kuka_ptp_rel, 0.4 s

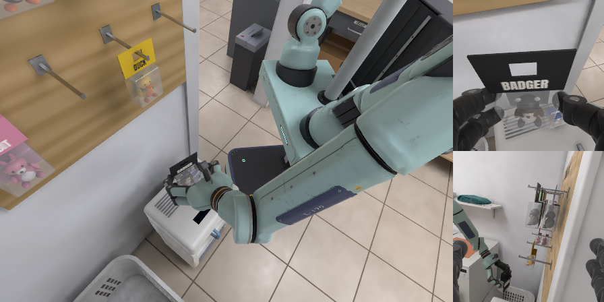R joints 6 -33 -3 132 50 72 -35, 377 -142 1424, 55 83 -7, 83 -55 8, 152, tips 0 -92 177, 15 90 178, -15 90 178. L joints 26 24 -7 120 44 53 -65, 546 285 971, 40 -67 -62, -86 -51 0, 64, tips 0 43 176, 15 -44 178, -15 -44 178. Torso joints 527. Camera 540 574 1553, -17 -52 -84, -98 15 11

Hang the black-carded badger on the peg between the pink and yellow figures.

L: PTP_REL {A1 -6.00, A2 -7.75, A3 -1.81, A4 -4.83, A5 -4.27, A6 0.10, A7 18.23}
L: GRIP(49.5)
